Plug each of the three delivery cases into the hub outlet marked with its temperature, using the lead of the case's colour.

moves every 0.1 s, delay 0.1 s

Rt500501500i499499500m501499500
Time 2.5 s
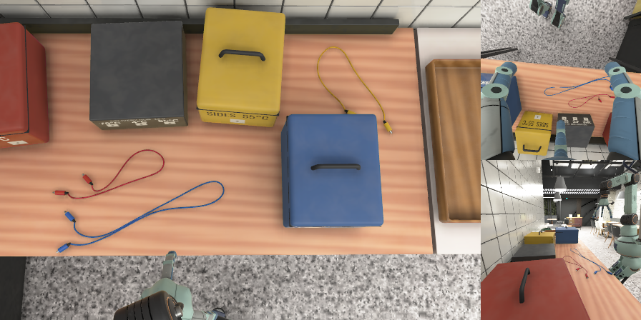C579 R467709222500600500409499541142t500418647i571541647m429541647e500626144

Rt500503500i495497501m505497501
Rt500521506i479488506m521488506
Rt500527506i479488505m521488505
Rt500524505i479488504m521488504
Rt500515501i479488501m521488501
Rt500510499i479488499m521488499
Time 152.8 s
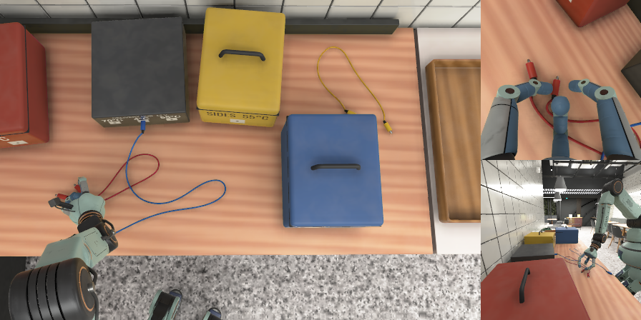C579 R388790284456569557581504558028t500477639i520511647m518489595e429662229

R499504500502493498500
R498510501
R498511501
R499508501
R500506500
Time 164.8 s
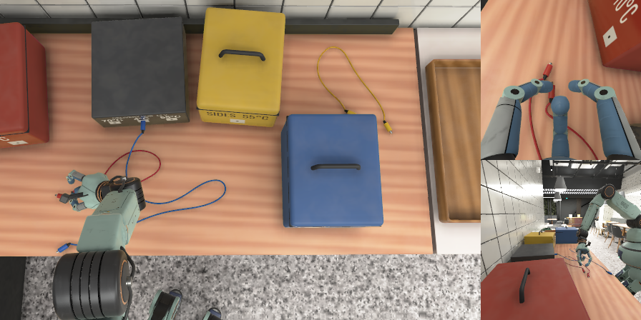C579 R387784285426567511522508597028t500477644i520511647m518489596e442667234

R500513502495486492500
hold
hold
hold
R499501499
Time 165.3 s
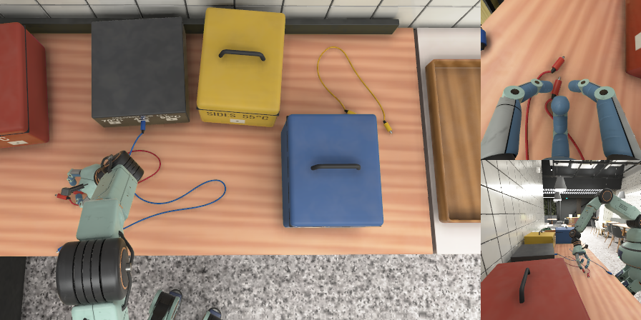C579 R387789285433574492503514599028t500477644i520511647m518489596e440674237

R497506499
R496511499
R497511499
R499508499
R500504500
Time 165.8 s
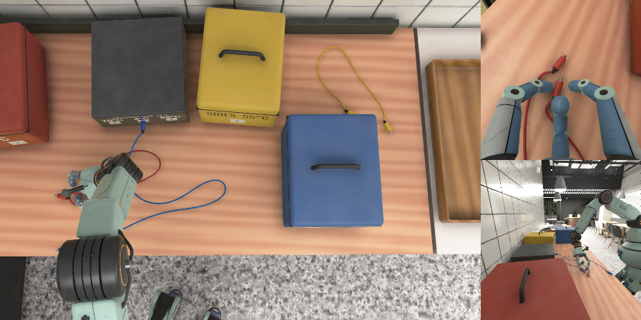C579 R386792285433574492503514599028t500477644i520511647m518489596e439676239

R500502500
hold
R500501500
hold
hold
R499500502
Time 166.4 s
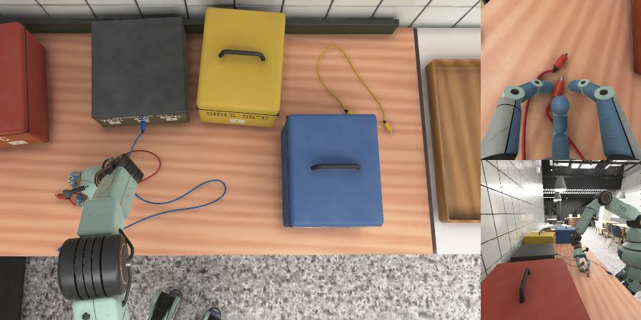C579 R386794284433574492503514599028t500477644i520511647m518489596e439677239

R499500504
hold
hold
hold
Ri494497500
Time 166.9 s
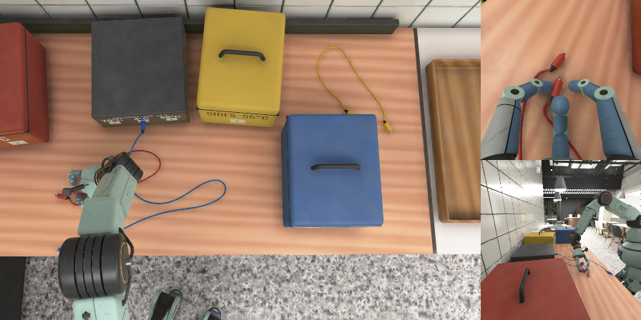C579 R386794286433574492503514599028t500477644i520511647m518489596e439678239

Ri492495498
Ri492495497
Ri491495496
Ri492495497
Ri493496497
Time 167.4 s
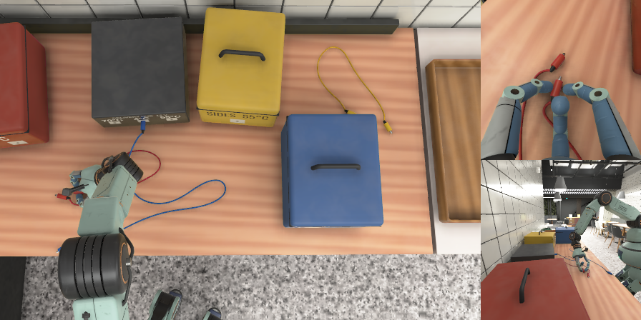C579 R386794286433574492503514599021t500477644i510506644m518489596e439678239

Ri493496497
Ri493496497
Ri493496497
Ri493496496
Ri493495495
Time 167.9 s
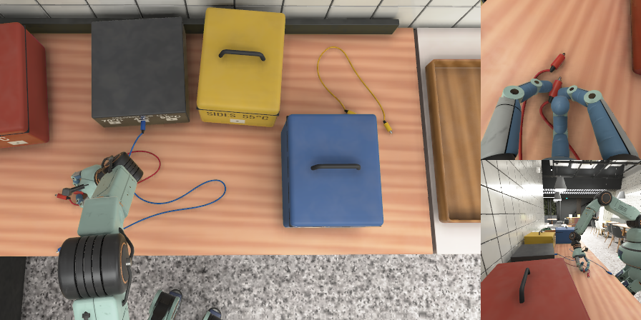C579 R386793286433574492503514599015t500476644i501501641m518489596e439678239

Ri492494494
Ri493493494
Ri493493493
Ri494493493
Ri496493495
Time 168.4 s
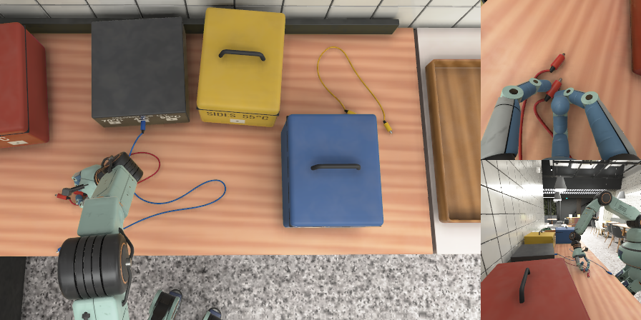C579 R386793286433574492503514599019t500474645i495498636m518489596e439677239

Ri501495499
Ri506497504
Rt500502500i507501506
R500501500t500501500i510504507
Rt500501500i510504507
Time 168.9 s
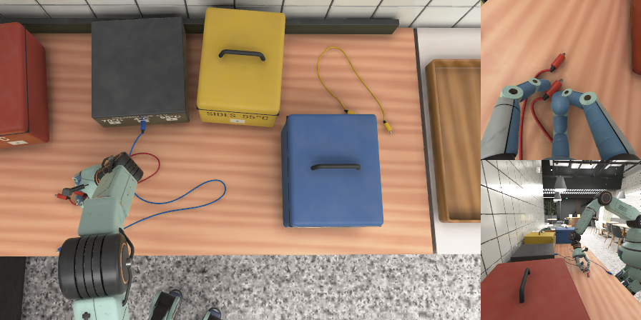C579 R386793285433574492503514599020t500473646i495497637m518489596e439677239

Ri510505506
Ri509507506
Ri509507506
Ri508506504
Ri504503502
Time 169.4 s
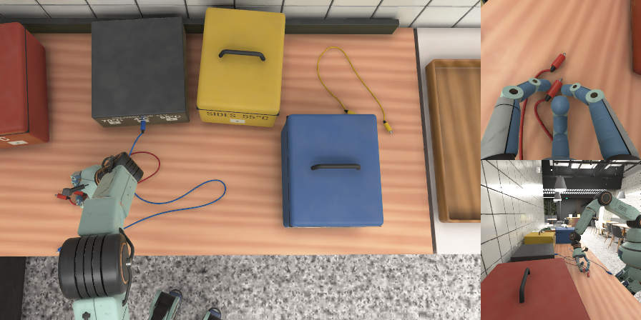C579 R386793285433574492503514599023t500473645i509506646m518489596e439678239

hold
hold
R501501499500505500500
R502500498501511500500
R502500498501514500500
R502500498501515500500
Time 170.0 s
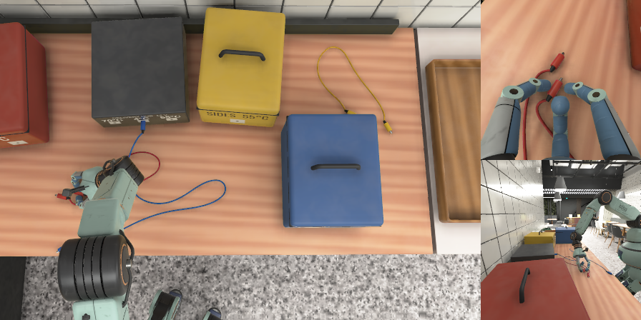C579 R386793285432574497510514599025t500474645i512508647m518489596e439676238

R502500497501514500500
R502500497501513500500
R502500498501508500500
hold
hold
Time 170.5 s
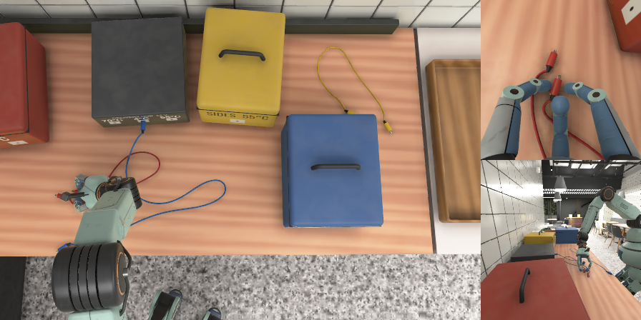C579 R387793284433573514533512594025t500474645i512508647m518489596e439671235

hold
Rt500493500i491494496
hold
Ri492494496
hold
hold
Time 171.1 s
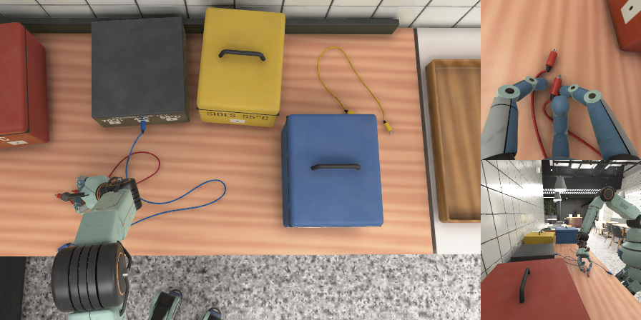C579 R387793284433573514533512594023t500468645i504503644m518489596e439671235

hold
hold
hold
hold
Rt500493499
Rt500513497
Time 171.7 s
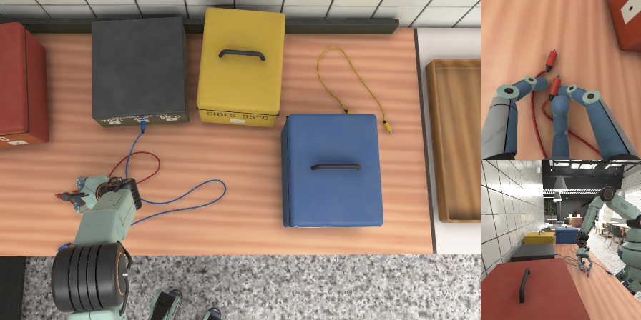C579 R387793284433573514533512594022t500467645i503501643m518489596e439671235

Rt500515497
Rt500515497
Rt500510497
Rt500510496i498498499
Rt500511496i498497498
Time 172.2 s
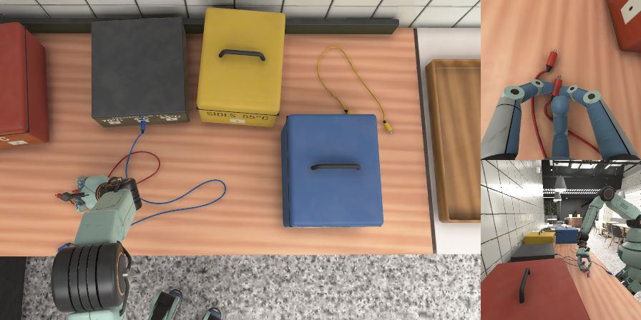C579 R387793284433573514533512594015t500479643i503503644m518489596e439670235

Rt500511496i497494497
Ri496491496
Rt500507497i495488494
Rt500505497
hold
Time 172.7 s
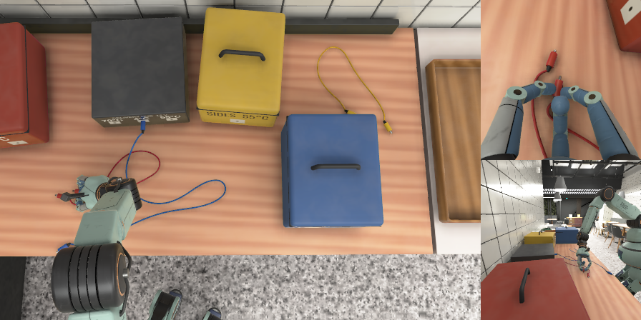C579 R387793284433573514533512594013t500482642i503505644m518489596e440670235

hold
R500498500
R500496500
R500494500
R500492500
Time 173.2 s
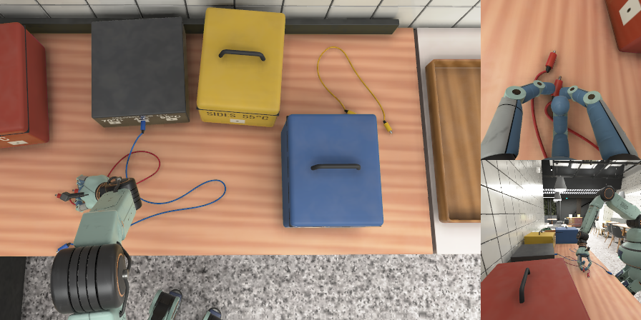C579 R388792284433573514533512594013t500481642i502504643m518489596e440670235

R499490500
R499490500
R500494500
hold
hold
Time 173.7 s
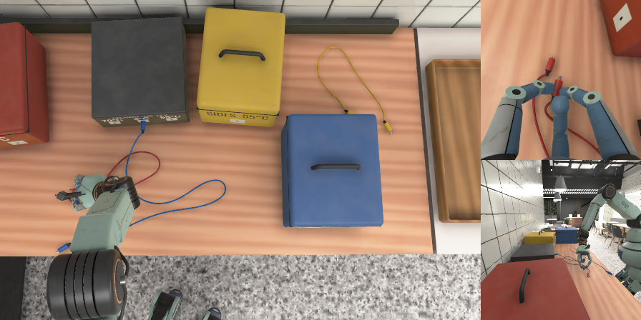C579 R387788284433573514533512594013t500481642i502504643m518489596e440667233

R506493507503512501500
R512488515506524501500
R517489519507528499500
R519493523506529498500
R521494525504531497500
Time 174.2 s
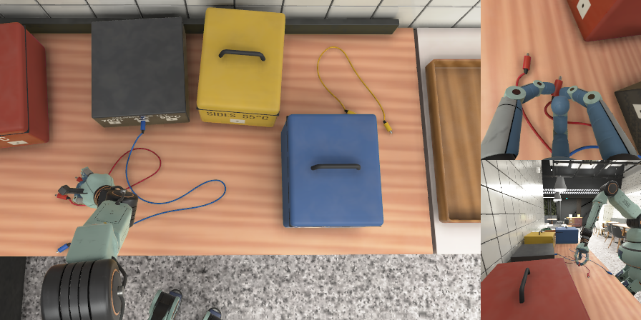C579 R393784292442571541562505578013t500481642i502503643m518489596e440662229

R522494525503531497500
R521494524502531498500
R520494525501531500500
R519496525500530501500
R519498527500531502500
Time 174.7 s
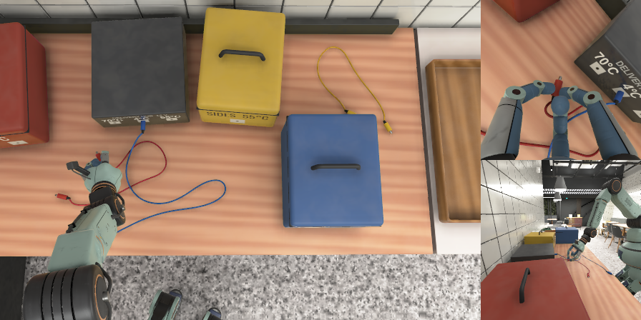C579 R405781306475570567595502533013t500481642i502503643m518489596e435659227

R515502529500527503500
R511506528500521503500
R506504518500511502500
hold
R500500501
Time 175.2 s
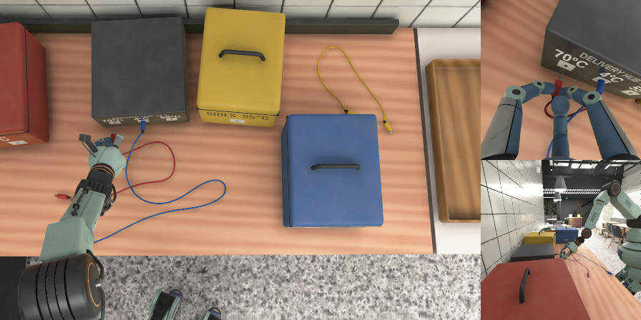C579 R412782318497570571600507497013t500481642i502503643m518489596e431664230

hold
R500501502
R502501509
R504502515500500499500
R503502514
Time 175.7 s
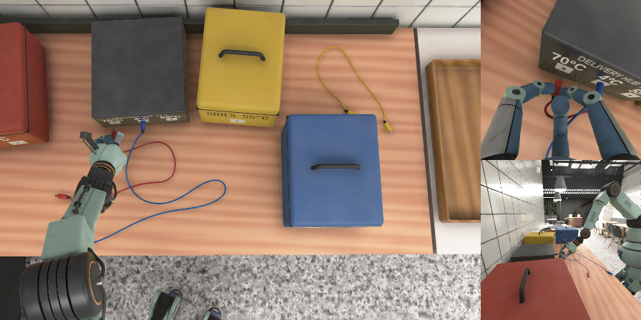C579 R412782321497570571600507497013t500481642i502503643m518489596e431665231

R501500509500500500500
R500500505
R500500504
R500500504
hold
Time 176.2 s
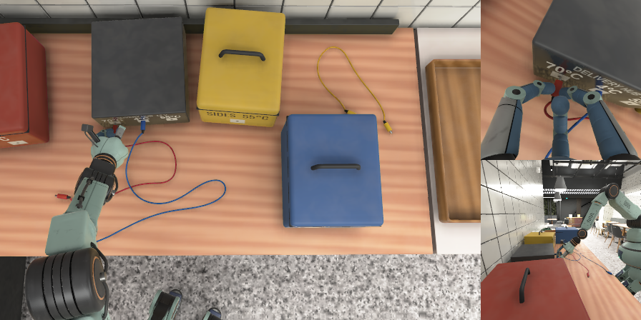C579 R413783325497571571600506497013t500481642i502503643m518489596e431668233

hold
R500500502
hold
hold
R501499502500497500500
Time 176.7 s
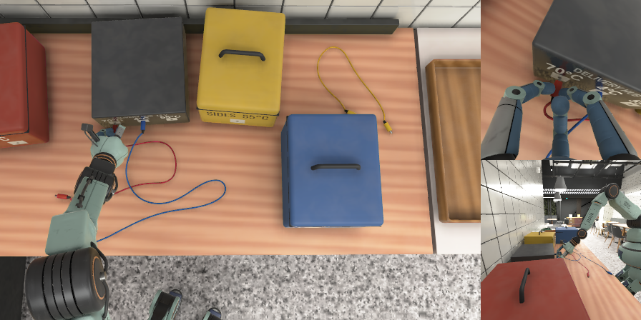C579 R412783325497571571600506497013t500481642i501503643m518489596e431668233

R501499502500495500500
R500500502500501500500
R498500502500506500500
R499500502500501500500
R502500502500495500500
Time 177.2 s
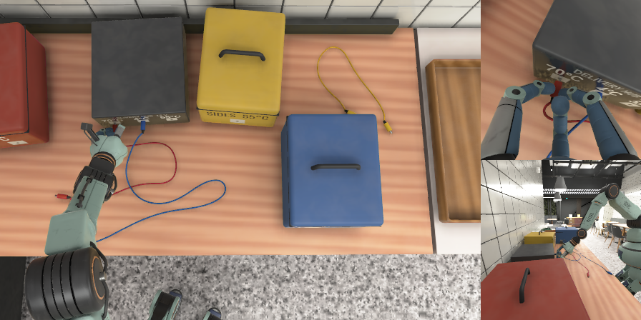C579 R412783325498571571600506497013t500481642i500503642m518489596e431668233

R501500502500499500500
R499500501500506500500
R498500501501504500500
R500500501501498500500
R501499501500497500500
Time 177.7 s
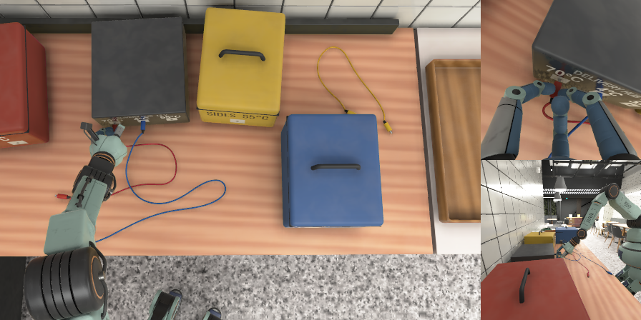C579 R412783326498570571600506497012t500481642i499503642m518489596e431668233

R501499501
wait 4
R500500501
hold
hold
R501501502500497500500
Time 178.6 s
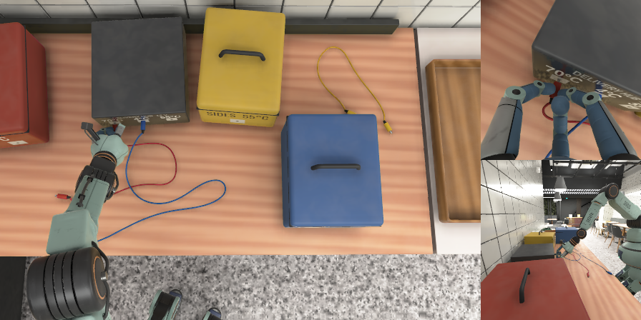C579 R412783326496571571600506499012t500482642i499503642m518489596e432668233

R501501502500496500500
R500500502500502500500
R498500501500508500500
R499501501500502500500
R501502501500494500500
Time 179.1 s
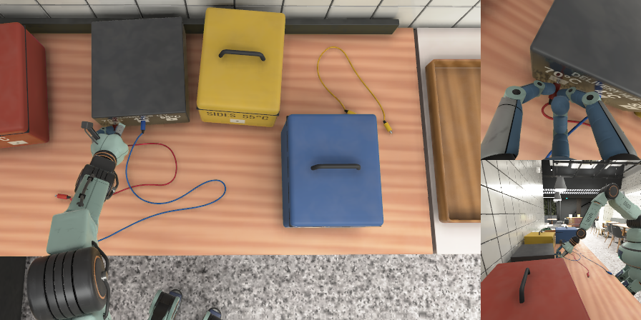C579 R412782326498571571600506496012t500481642i499502641m518489596e431668233

R501501500500498500500
R499501500500506500500
R499501501500502500500
R501501501500494500500
R501501501500499500500
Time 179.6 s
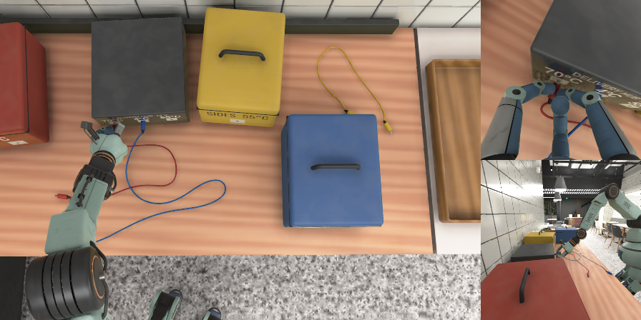C579 R412783326497570571600506497012t500481642i499501641m518489596e431668233

R498501500500507500500
R498501500500504500500
R500501501500498500500
R501501501500497500500
hold
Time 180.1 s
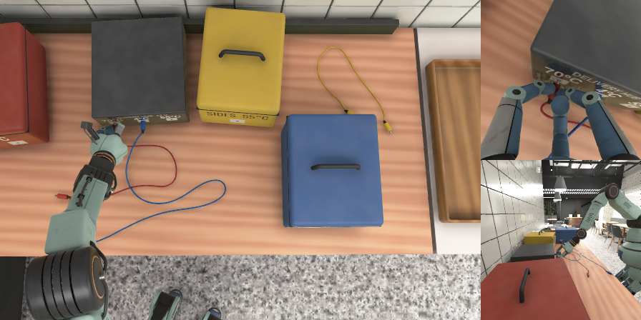C579 R412783326497570571600506497011t500481642i499501641m518489596e431668233

hold
R500500501
R500498501
R501497500
R501498500
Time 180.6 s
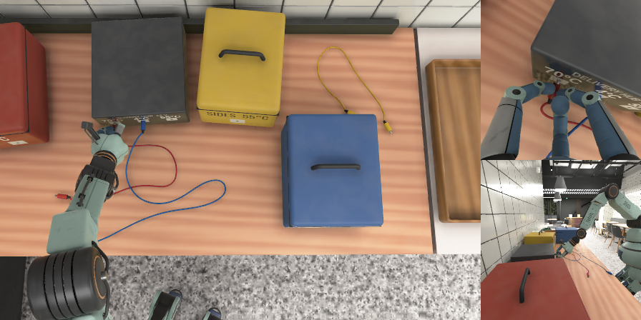C579 R412782326497570571600506498011t500482642i499500640m518489596e432668233

R500499500t500501498i504505503
R500498500
R500498500i503504503
Rt500501499
hold
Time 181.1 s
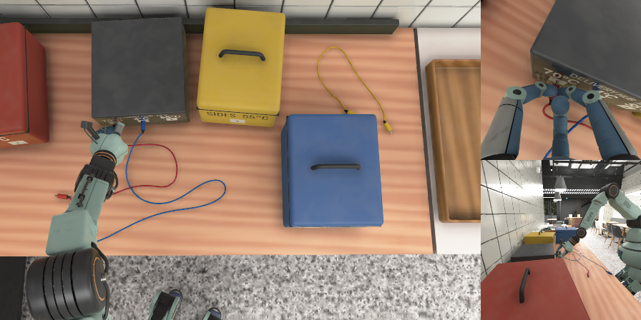C579 R413781326497570571600506498009t500485639i502501642m518489596e432667232

Rt500493500i507504503
hold
Rt500493500i507504503
Rt500493500i507504502
Rt500492500
Rt500492500
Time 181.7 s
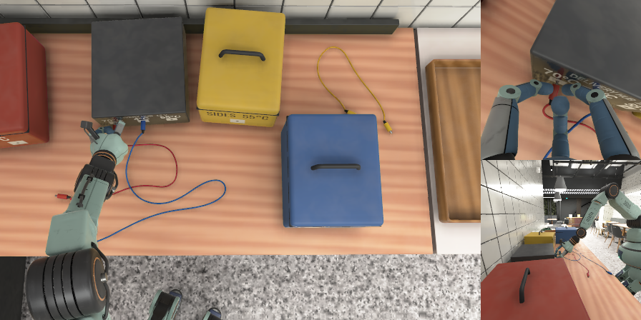C579 R413781326497570571600506498021t500477639i510506646m518489596e432667232

hold
Rt500498500
hold
hold
R499504499500501500500t500499501
R499508498500502500500
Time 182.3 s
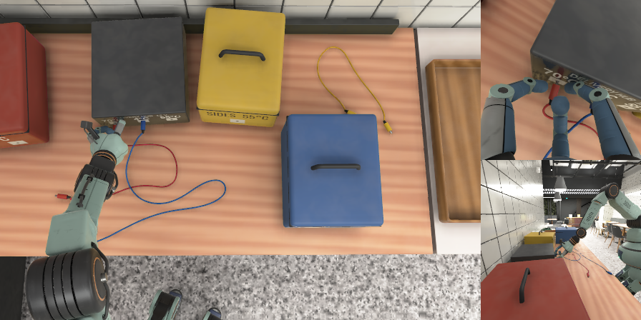C579 R413781326497570571600506498028t500469639i513508647m518489596e432667232

R499509498500502500500
R499509498499502500500
R498509498499502500500
R498509498500502500500
R499506498
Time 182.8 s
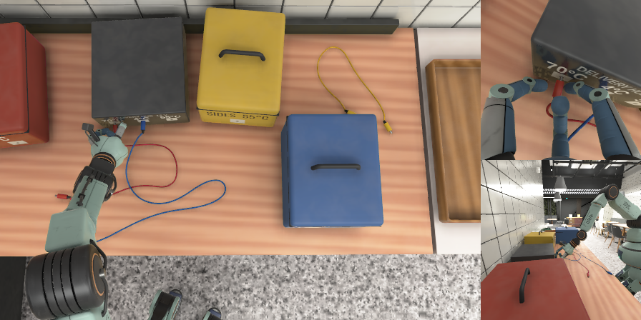C579 R412786325499571570600506495029t500468640i513508647m518489596e430670234

hold
hold
hold
Rt500505500i494496500
Rt500514502
Rt500513503
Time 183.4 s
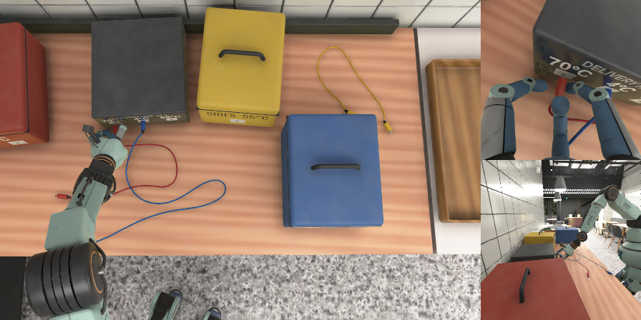C579 R412787325500571571600507494028t500469640i512507647m518489596e430671234

Rt500514501
Rt500516498
Rt500517496
Rt500521491i498499500
Rt500521487i499500500
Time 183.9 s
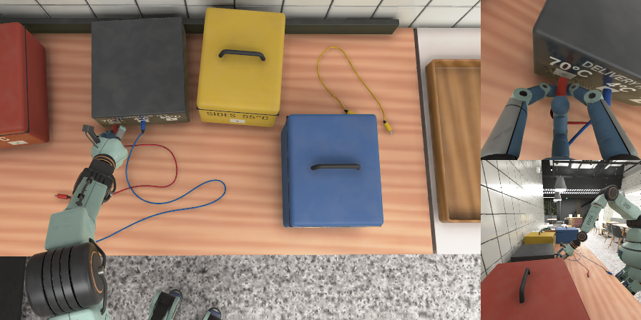C579 R412787325500571571600507494008t500493641i508504647m518489596e430671234

Rt500506496
Rt500497501m500501500
Rt500488504
Rt500488502m499501502
Rt500491502i497498498
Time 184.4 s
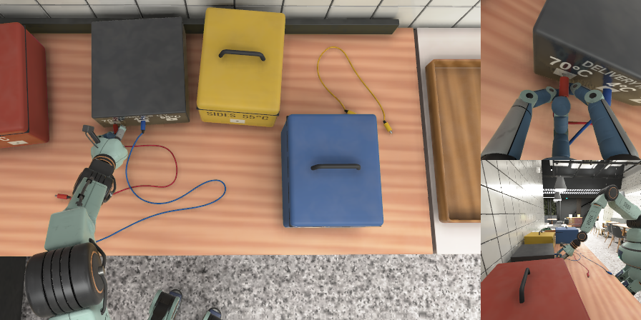C579 R412787325500571571600506494006t500499638i510506648m518490594e430671234

Rt500499501m500500501
Rt500503501m500499500
hold
Rt500504499
R500502500
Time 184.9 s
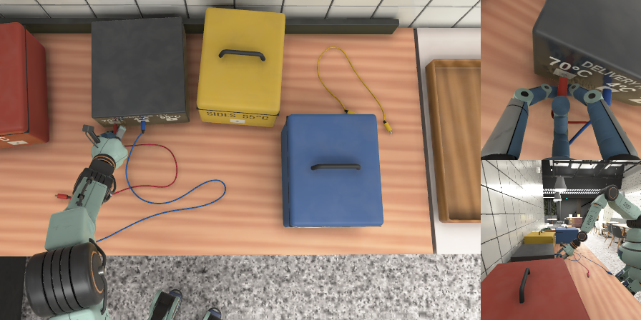C579 R412787325500571571600507494008t500493640i507504647m518490596e430671234

R500503500t500502499
R500504500
R500504500
R500503500
R500503500
